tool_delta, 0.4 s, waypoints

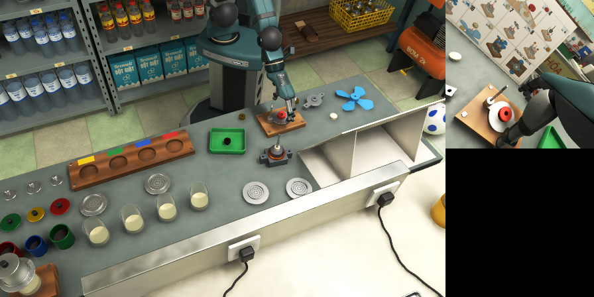R 203 904 886, 0 100 0, 37 0 -93, 96, tips 15 -10 124, 24 102 125, 6 103 125. Base. Camera 1784, 0 79 62, 100 0 0

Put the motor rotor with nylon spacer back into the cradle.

R467552442500500500460t500523501i500479500m500479500 B499500500
